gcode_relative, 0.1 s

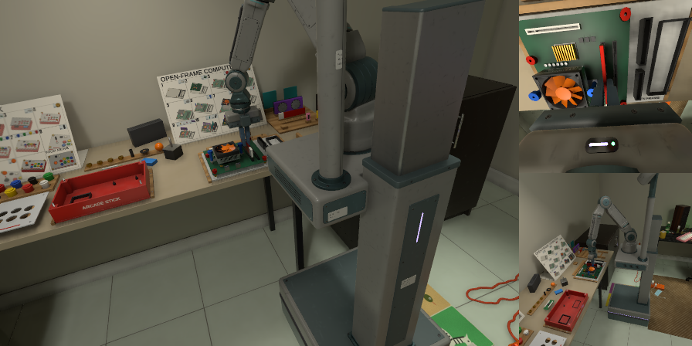R 378 235 72, 0 0 -100, -3 -100 0, 5. Base. Camera -582 492 544, 81 -25 -52, -35 -93 -11

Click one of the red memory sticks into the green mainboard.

G91 G1 X0.5 Y-0.1 Z-1.3 A0.0 B0.0 C0.0 S0.4
